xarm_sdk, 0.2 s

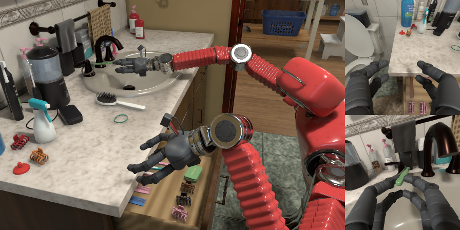R 1007 -238 896, 99 12 -10, 10 -98 -16, 6, tips 19 -13 147, 18 10 146, -18 5 145, -18 -4 145. L 629 420 937, 85 0 -53, 0 -100 0, 62, tips 18 39 147, 18 -39 147, -18 -39 147, -18 39 147. Camera 413 917 1392, 23 -82 -52, -96 -27 -1
right.set_servo_cartesian([1006.5, -238.5, 896.2, -121.4, -79.4, -52.2])
right.set_gripper_position(41)
right.move_thumb(18.6, -12.5, 146.8)
right.move_index(18.4, 9.6, 145.5)
right.move_middle(-18.4, 5.0, 145.0)
right.move_ring(-18.4, -4.1, 145.0)
left.set_servo_cartesian([628.6, 419.9, 937.0, -179.9, -57.7, -0.1])
left.set_gripper_position(418)
left.move_thumb(18.4, 39.0, 146.7)
left.move_index(18.4, -39.0, 146.6)
left.move_middle(-18.4, -39.0, 146.6)
left.move_ring(-18.4, 38.9, 146.6)

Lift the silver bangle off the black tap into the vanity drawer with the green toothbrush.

right.set_servo_cartesian([1007.2, -241.3, 894.2, -143.2, -83.3, -28.6])
right.set_gripper_position(0)
right.move_thumb(18.6, 22.3, 123.8)
right.move_index(19.4, -30.7, 119.3)
right.move_middle(-18.4, -32.9, 115.1)
right.move_ring(-18.4, 34.7, 114.1)
left.set_servo_cartesian([628.7, 420.1, 937.2, -179.9, -57.7, -0.1])
left.set_gripper_position(422)
left.move_thumb(18.4, 39.4, 147.0)
left.move_index(18.4, -39.3, 146.7)
left.move_middle(-18.4, -39.3, 146.7)
left.move_ring(-18.4, 39.3, 146.7)
